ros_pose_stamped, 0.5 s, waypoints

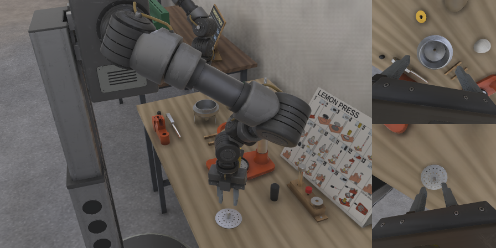R 308 -208 83, 1 -1 -100, 86 -51 1, 36. L 400 389 151, 0 0 -100, 57 -82 0, 110. Base. Camera 24 -1080 973, 16 82 -54, 97 -23 -6
right_pose: {position: {x: 0.3080, y: -0.2077, z: 0.0834}, orientation: {x: 0.868, y: 0.496, z: 0.001, w: 0.004}}
right_gripper: {position: 0.0365}
left_pose: {position: {x: 0.3996, y: 0.3885, z: 0.1514}, orientation: {x: 0.954, y: 0.301, z: 0.001, w: 0.000}}
left_gripper: {position: 0.1100}
base: {forward: 0.0000, left: 0.0000, turn_left: 0.000}

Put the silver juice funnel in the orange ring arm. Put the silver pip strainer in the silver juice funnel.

right_pose: {position: {x: 0.3087, y: -0.2091, z: 0.0499}, orientation: {x: 0.868, y: 0.496, z: -0.001, w: 0.001}}
right_gripper: {position: 0.0369}
left_pose: {position: {x: 0.4015, y: 0.3851, z: 0.1024}, orientation: {x: 0.953, y: 0.302, z: 0.001, w: 0.000}}
base: {forward: -0.0001, left: 0.0000, turn_left: 0.000}
